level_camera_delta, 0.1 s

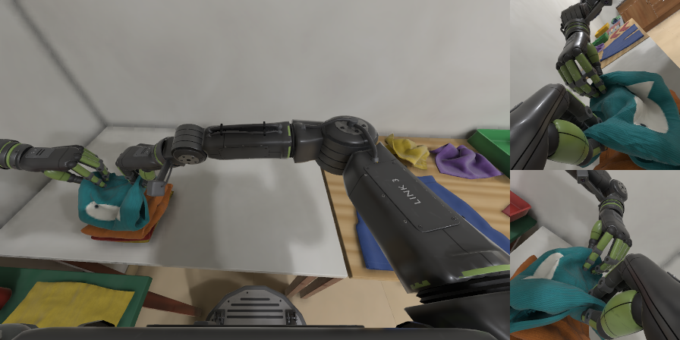R -303 367 283, -40 91 6, -90 -41 13, 2, tips 15 33 125, 22 50 126, 4 51 127, -12 47 122, -28 49 109. L -411 374 286, 41 91 7, -90 41 -14, 1, tips 14 -36 125, 22 -52 126, 1 -52 126, -13 -47 122, -28 -49 109. Base. Camera 1297, 0 75 66, 100 0 0

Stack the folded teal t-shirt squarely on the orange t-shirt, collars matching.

R500509502500499500498t505539481i497478489m501486492r500501500l500501500 L500510504500501501499t505460479i496524488m503511494r500499500l500500500
